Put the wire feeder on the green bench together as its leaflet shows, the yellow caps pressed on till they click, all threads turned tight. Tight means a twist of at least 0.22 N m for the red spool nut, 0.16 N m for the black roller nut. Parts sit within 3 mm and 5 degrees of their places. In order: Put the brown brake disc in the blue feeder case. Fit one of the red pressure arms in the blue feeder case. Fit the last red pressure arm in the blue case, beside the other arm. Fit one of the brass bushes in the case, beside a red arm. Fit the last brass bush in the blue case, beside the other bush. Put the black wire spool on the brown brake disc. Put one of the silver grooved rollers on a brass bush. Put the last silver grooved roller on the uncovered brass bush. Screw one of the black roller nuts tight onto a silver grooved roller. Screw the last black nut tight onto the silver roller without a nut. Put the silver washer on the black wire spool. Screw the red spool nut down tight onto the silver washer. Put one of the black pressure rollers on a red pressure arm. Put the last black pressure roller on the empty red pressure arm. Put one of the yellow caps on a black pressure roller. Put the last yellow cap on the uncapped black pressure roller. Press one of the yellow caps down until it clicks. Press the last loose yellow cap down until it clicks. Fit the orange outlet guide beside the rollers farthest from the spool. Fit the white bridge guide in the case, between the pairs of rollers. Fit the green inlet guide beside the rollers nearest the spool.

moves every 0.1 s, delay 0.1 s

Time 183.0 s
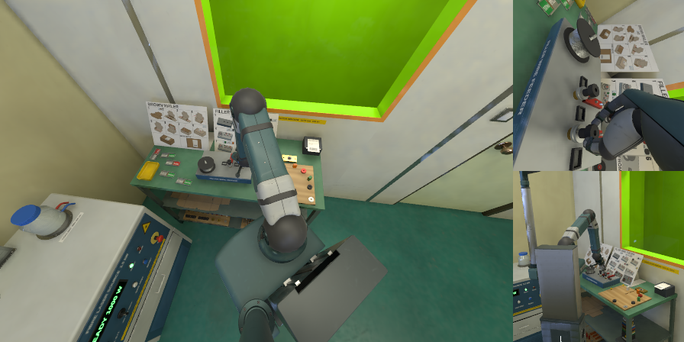C556 R473707411527592529428500569009t517530624i518564625m506543571e489573356 E465556

R499500500497505503500m501500497
R500500502491514509500i502471487m500500497
R501499503488521514500
R501499503489523515500t504532487m500500497
R502499503491524515500
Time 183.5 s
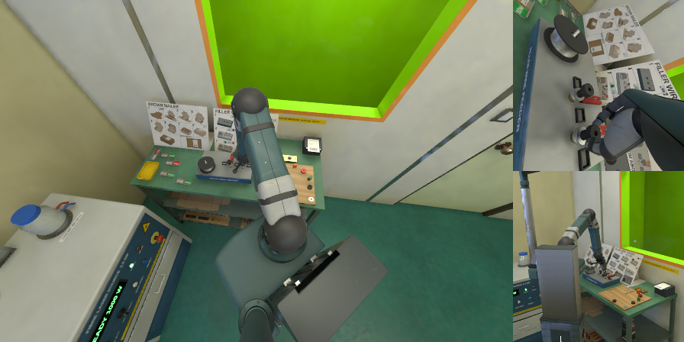C556 R473708411517598510447500585008t511530624i518563625m506543566e491572357 E465556

R503499503492524515500t509532487m500500497
R504499502494524516500
R505499502495524516500t514532487m500501498
R505499501497519513500
R504499501498510507500t518532487m500502499
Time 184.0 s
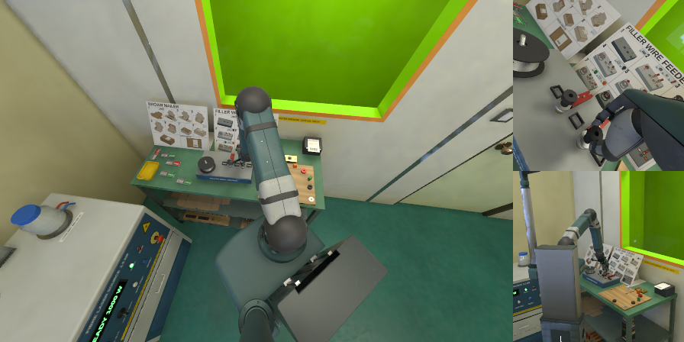C556 R472708411491600499485500599007t505531623i519562625m506544563e493572357 E465556

hold
R503500501500501500500t521532486
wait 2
Rt512517496i500485495
Rt499500500i500499500
Rt500498500i500502500
Rt500496500i500504500
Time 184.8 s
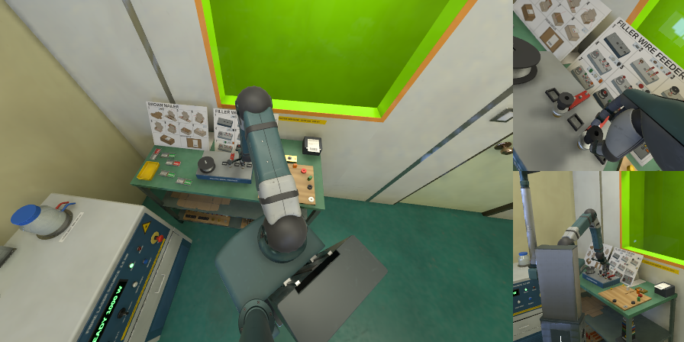C556 R473708411490599499487500599010t504529623i519564625m506546562e493572357 E465556

Rt504489500i499509500m500499503
Rt508489501i498511500m500498507
Rt508493501i496508500m500498507
Rt506499501i497501500m500499507
R500495500m500500505
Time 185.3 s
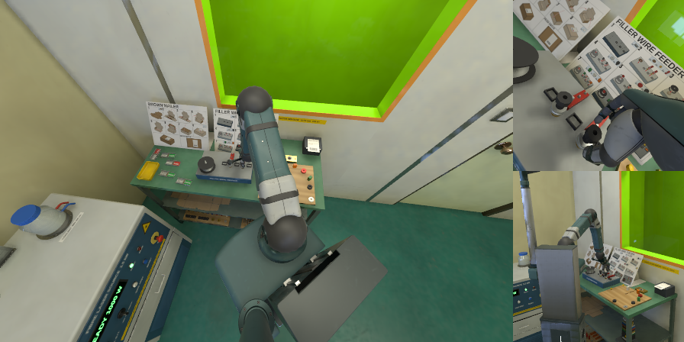C556 R473708411490599499487500599025t512519624i517575625m506543569e493572357 E465556

R500487500t502501500m500500504
R500481500
R500479500
R500484500t501500500
R500492500
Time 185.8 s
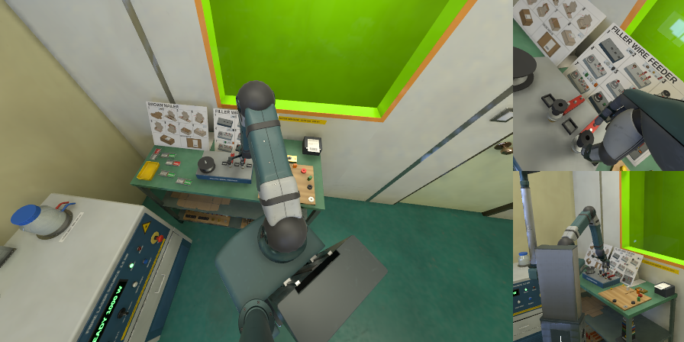C556 R473700411490599499488500599023t514520624i516573625m506543574e494567354 E465556

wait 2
Ri499501500
Rt500497501i499505501
Rt500487502i499516502
Rt500476501i500525500
Rt501473498i501525497
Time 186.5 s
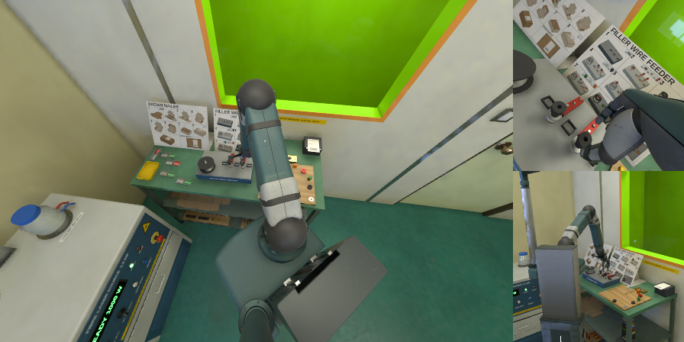C556 R473699411490599499487500599036t515512626i514584627m506543574e494565353 E465556

Rt501480497i501517497
Rt500490497
hold
hold
Rt500499500
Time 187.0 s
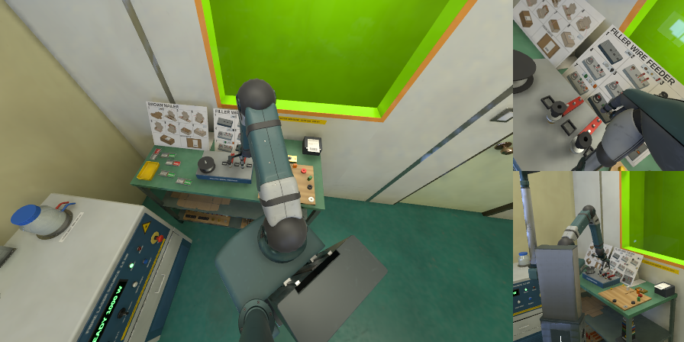C556 R473699411490599499487500599071t515489623i515606624m506543574e494565353 E465556

hold
hold
hold
R514503492500502500500t500512502i500484501
R529507483500504499500i500483500
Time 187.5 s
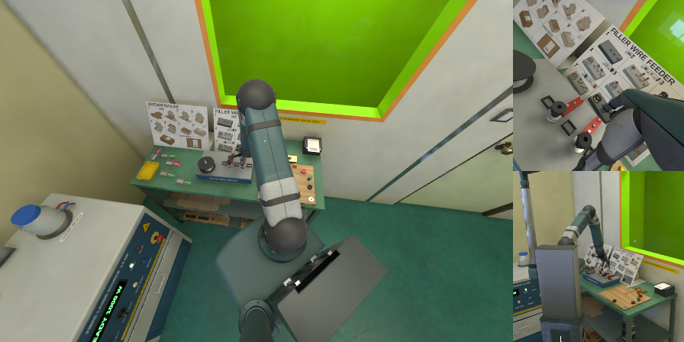C556 R473699411490599499488500599071t515488623i515605624m506543574e495565353 E465556

R543510476500506499500t500513501i500485496
R551512472500508498500t500509497i500486483
R555514470500510498500t500509492i501489484
R556514469500510498500t500511485i501492488
R556514469500511498500t500510485
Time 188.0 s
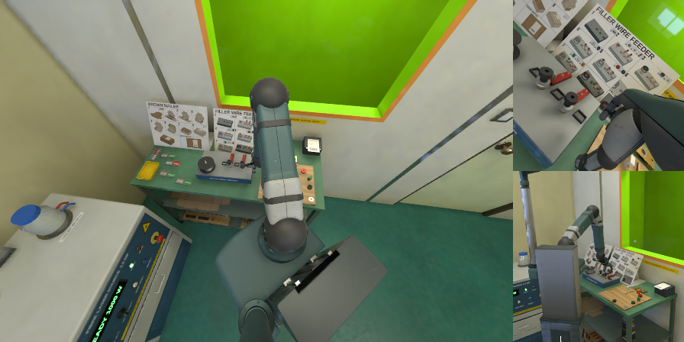C556 R497705398492600500501500600037t516508620i516577609m506543574e507566356 E465556

R557514469500512498500t500508493i500498499
R557514469499513498500t500509499i501491498m500500498
R558514469499514498500t500500499i500499500m500500501
R558514469499515498500t500505498i501495499m500500499
R558514468499515498500t500498496i499505501m500500501
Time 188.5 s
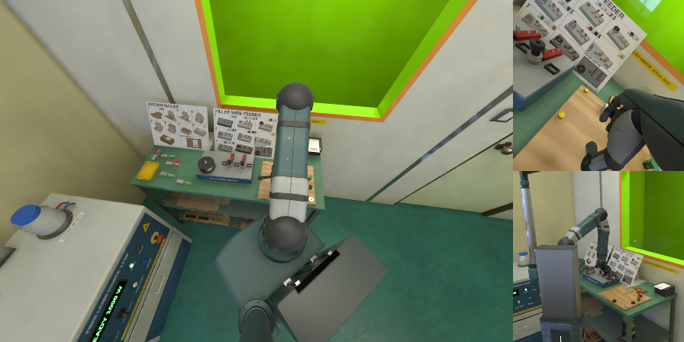C556 R521711383495600501521500598022t516519610i517571606m506543573e523571358 E465556

R558514469499516497500t500498499i499503501
R558514468499517497500t500498499i499504501
R558514468499517498500
R556513469499517498500i500501500
R550512473499515498500
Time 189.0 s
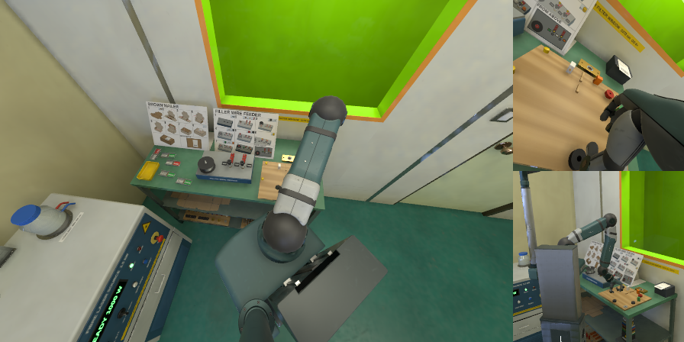C556 R549718367498600501548501588026t516518607i516575608m506543574e548579355 E465556

R541510477499512498500
R525506486499507499500
R511502494
hold
hold
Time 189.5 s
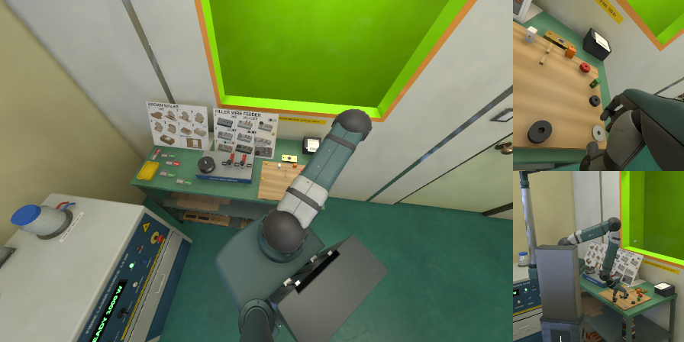C556 R565722358499600500562501578026t516518607i516575608m506543574e562583348 E465556

R501500499
hold
R500500499
hold
hold
hold
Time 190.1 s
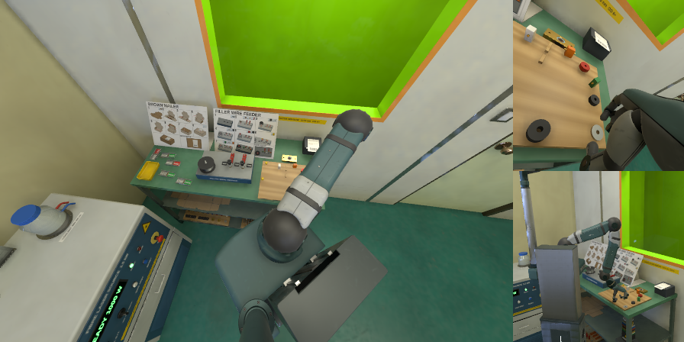C556 R566722358500600499563501578026t516518607i516575608m506543574e562583348 E465556

R510507502500502500500
R519514505500504500500
R525520506501505500500
R523522505500504500500
R515521503500502499500
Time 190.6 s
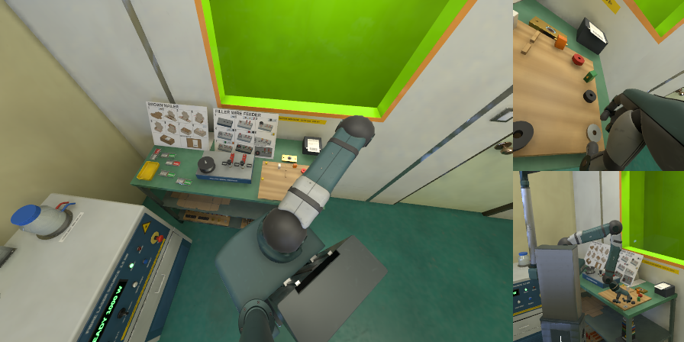C556 R573728360499600500567500575026t516518607i516575608m506543574e566587347 E465556

R506518501
R501512499
hold
hold
Rt501505500i500495501
R500501500
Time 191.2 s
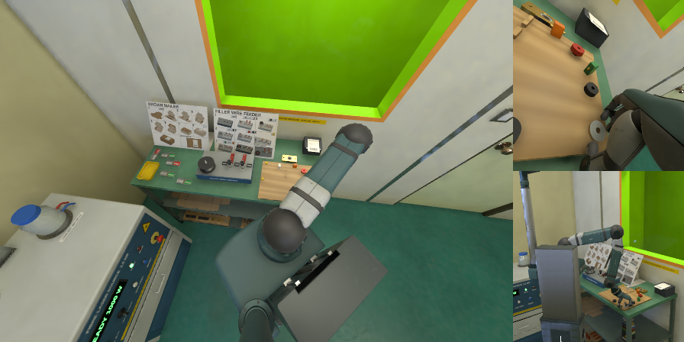C556 R576734360500600500567500574026t516518607i516576607m506543574e569595347 E465556

hold
Ri500495500
Ri501495500
Ri501495500
Rt500496500i501495500
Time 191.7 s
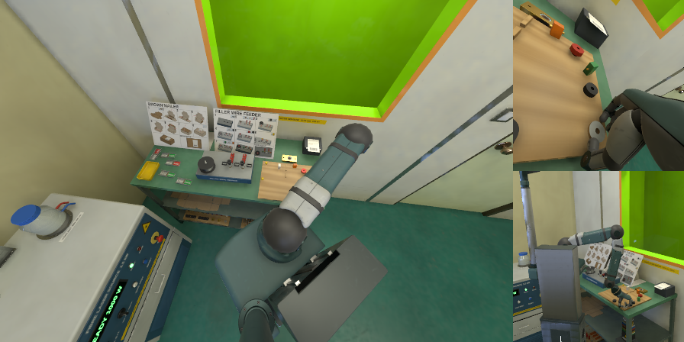C556 R576734361501600500567500574018t517523607i517570607m506543574e569595347 E465556

Ri500495500
Ri500495500
Ri500495500
hold
Ri501495500
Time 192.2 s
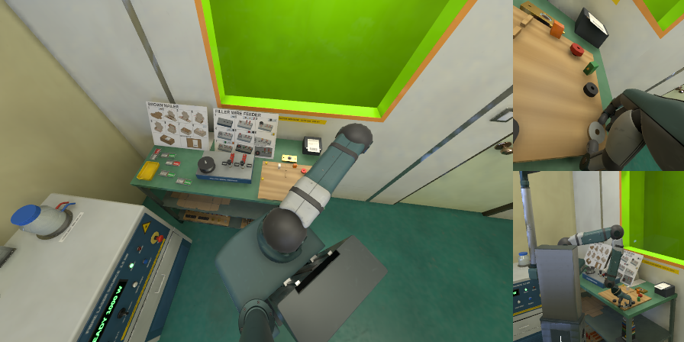C556 R576734361500600500567500574018t517520606i518564607m506543574e569595347 E465556

Rt499500500i500499500
Rt500503499i501498499m500500498
R499500499i500498499m500500497
R499495499t500504499i500497499m500500497
R498489500i500496499m500500497
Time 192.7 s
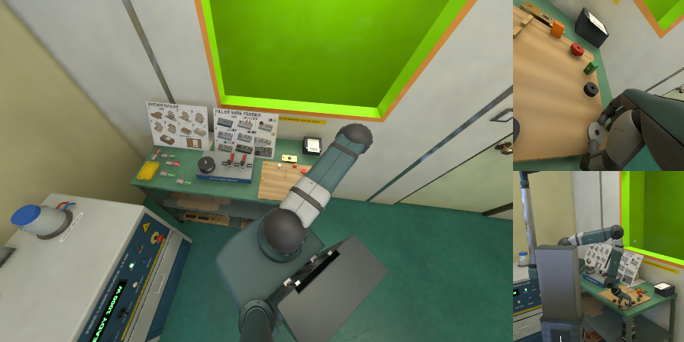C556 R576734360500600500567500574016t517521606i518563607m506543572e568594347 E465556

R493484502500499500500m500500497
R485482505500496501500m500500497
R467484511501492501500m500500497
R450488516501487501500
R441490519501484501500m500501497
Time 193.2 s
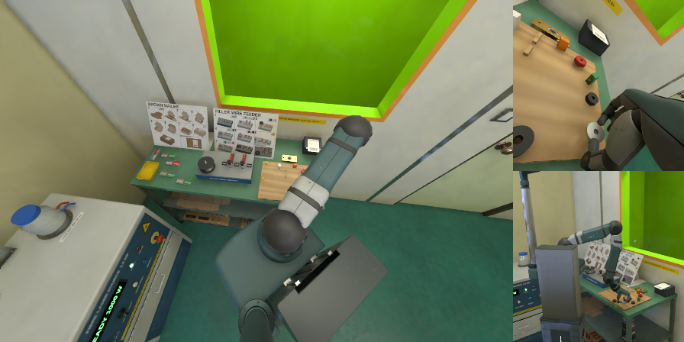C556 R569727363500600500563500578016t517522606i518563608m506543568e563588349 E465556

R439489520501483502500
R438489520501483502500
R437490520501483502500
R436490520501483502500
R436489520501483502500
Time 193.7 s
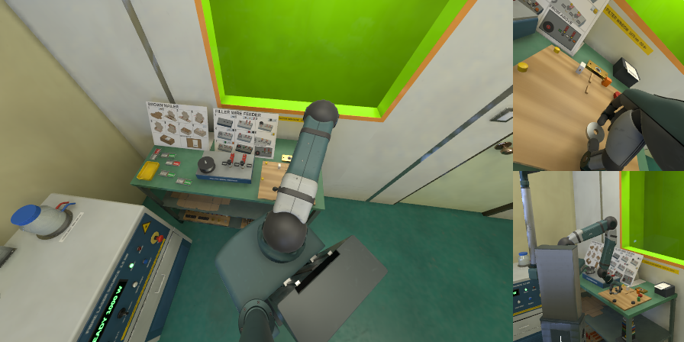C556 R537721373497600501535500594016t517522606i518563608m506544565e534582362 E465556

R436489520501483502500
R436489520500483502500
R436490520500484503500
R436489520500485503500
R436489520500485503500
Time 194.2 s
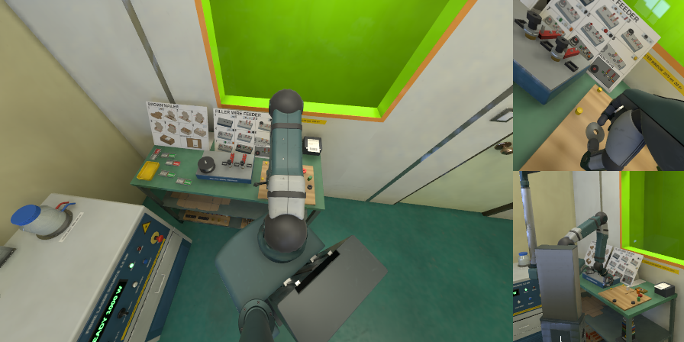C556 R509717382494600500509500600016t517522606i518563608m506544565e513577362 E465556

R436489519500486502500
R436489519500487502500
R436489519500488503500
R436489519500489503500
R437489519500490502500
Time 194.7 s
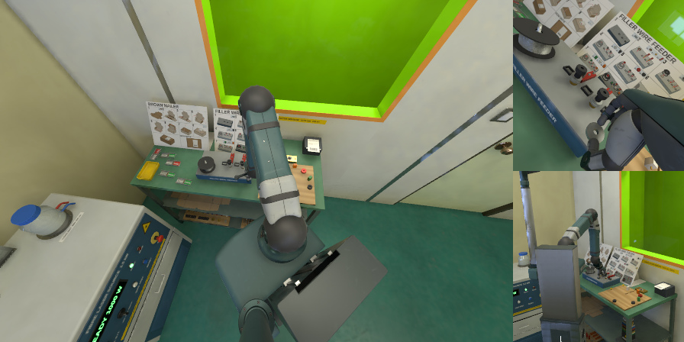C556 R475711393491600498484500599016t517522606i518563608m506544565e490571356 E465556

R437489519500491502500
R438489518500492502500
R438489518500492502500
R438489518499493502500
R438489518499494502500
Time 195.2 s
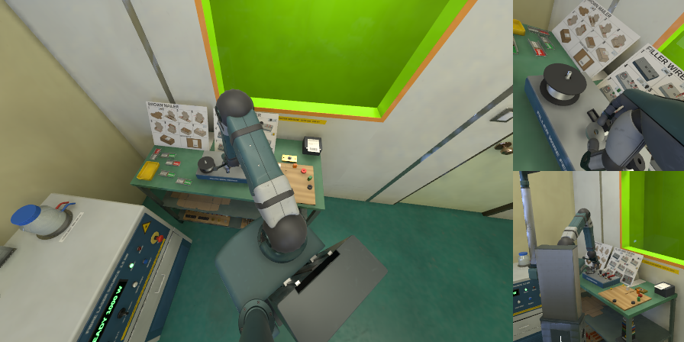C556 R447706402488599496469500595016t517522606i518563608m506544565e479571351 E465556

R440489518500495502500
R449492515500495502500
R461496511
R478499506500498501500
hold
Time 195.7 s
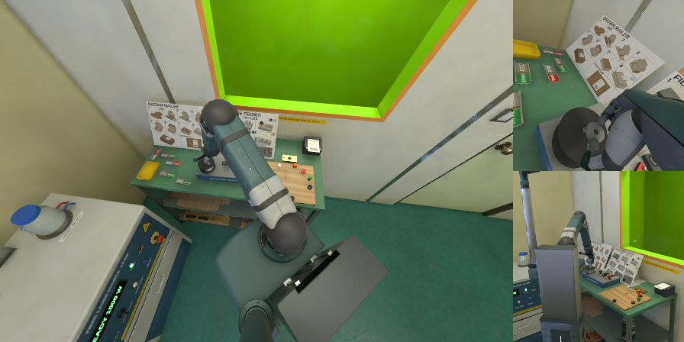C556 R419702411486599493461501592016t517522606i518563608m506544565e469577349 E465556

R499499500
hold
R500500500500501501500
R501504502500503502500
R502508504499505503500
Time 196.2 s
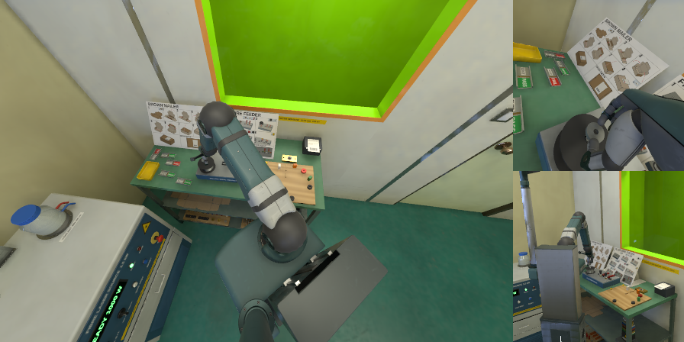C556 R418702411485599494461500592016t517522606i518563608m506544565e468578349 E465556

R501510504499504503500
R500511502
R500513501
R500514500
R500509500
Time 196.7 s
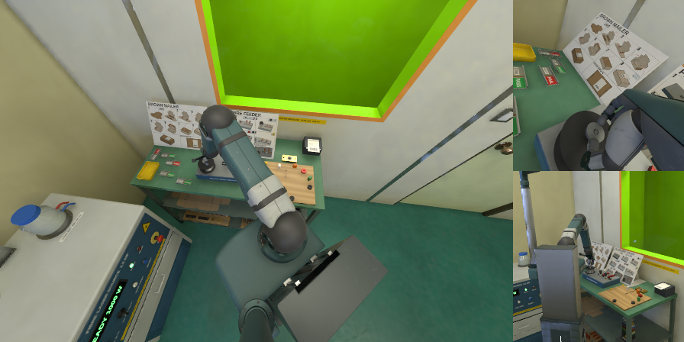C556 R418708412482598493465500594016t517522606i518563608m506544565e467583351 E465556

R500504500
hold
hold
Rt500501500i501498499
Rt500501500i500499500
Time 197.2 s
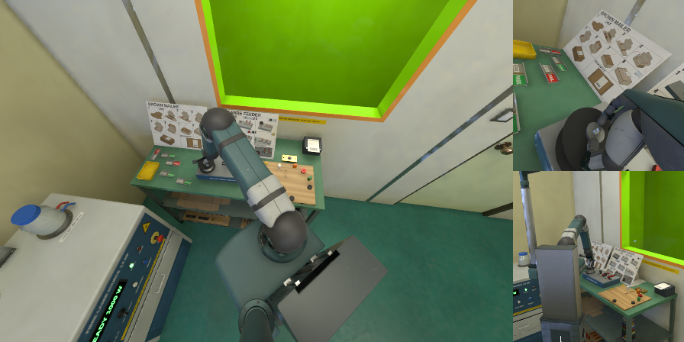C556 R418709413482598494465500594016t517522607i518563608m506544565e467584351 E465556

Rt500498500i500502500
Rt499495500i499505500
Rt498490503i498514500m500500502
Rt499495500m500499505
Rt500500499i499508500m500500506
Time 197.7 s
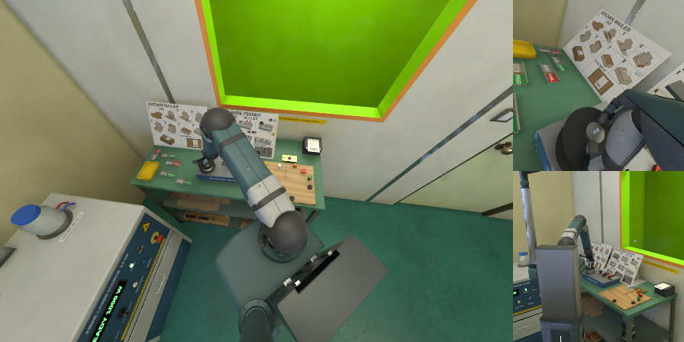C556 R418709412482598494465500594024t516518607i517569608m506544565e467584351 E465556

Rm500500506
R500494500m500500505
R501483500
R501475500
R500473500
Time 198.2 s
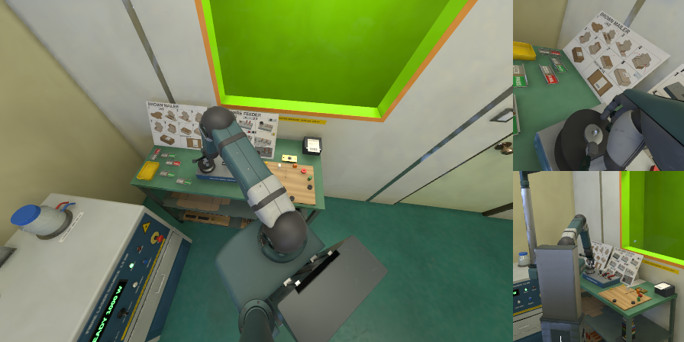C556 R418705412482598494465500594027t516518607i516577608m506544574e468579350 E465556

R500479500
R500489500
R500497500
hold
hold
hold
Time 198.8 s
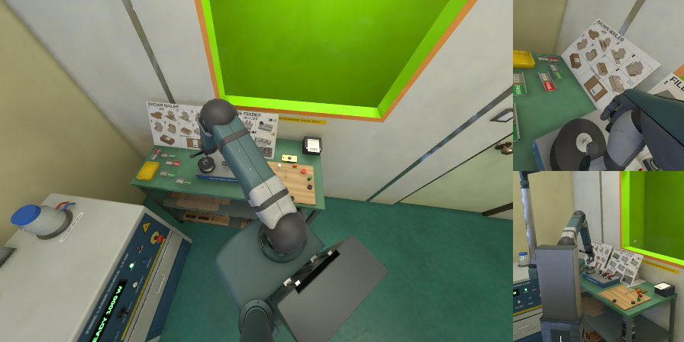C556 R418698412482598494465500594027t516518607i516577608m506544574e469575348 E465556

hold
R500500501
hold
hold
R500500500
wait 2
Rt501498504i500503505
Rt503491513i499512514
Rt501481517i499522516
Rt497476512i500524509
